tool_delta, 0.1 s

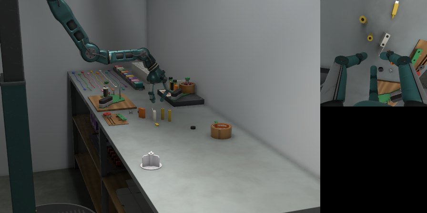R -21 627 2367, -1 100 0, -100 -1 2, 37, tips 0 -27 153, 23 13 153, -23 13 153. Base. Camera 1526, 0 27 96, 100 0 0

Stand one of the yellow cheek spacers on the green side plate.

R530473506501500502499i500500500m500500500
